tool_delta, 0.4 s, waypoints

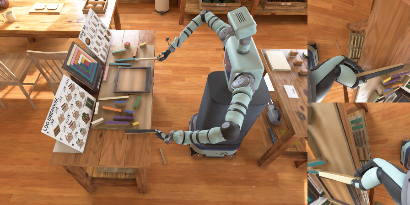R 29 1184 1340, -86 0 -50, 0 100 0, 7, tips 14 29 104, 17 50 105, 3 47 106. L 8 1196 662, -80 0 60, 0 -100 0, 7, tips 14 -28 104, 19 -49 105, 3 -48 106. Base. Camera 2048, -1 80 60, 100 1 0

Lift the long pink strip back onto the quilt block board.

R500527500500500500493t501516494i500490496m501493497 L500471501500500500493t502476490i498514494m501509496 B500500500
